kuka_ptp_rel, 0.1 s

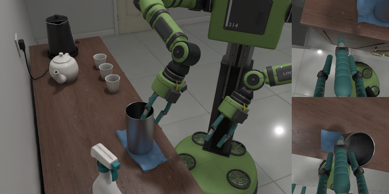R joints 103 24 -118 82 -101 79 -129, 601 -205 184, 28 -36 -89, 8 -92 39, 45. L joints 87 26 -113 104 46 -46 96, 533 -5 99, 48 -34 -81, -17 -94 30, 45. Torso joints 762. Camera 1203 31 719, -75 -31 -58, -39 92 1

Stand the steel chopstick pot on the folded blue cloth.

R: PTP_REL {A1 1.83, A2 2.58, A3 0.06, A4 4.29, A5 0.14, A6 1.11, A7 1.12}
